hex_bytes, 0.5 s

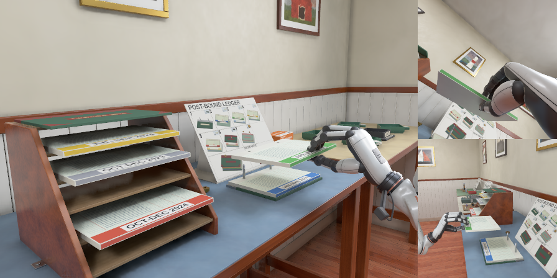R 282 193 885, -71 7 70, -7 -100 3, 4, tips 19 39 179, 29 64 169, 7 64 165, -16 68 165, -39 81 155. Base. Camera 351, 0 18 98, 100 2 0

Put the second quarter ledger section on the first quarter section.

43D66DB0A7997CF7D8FFF800800800800800800800800800800800800800800800800800800
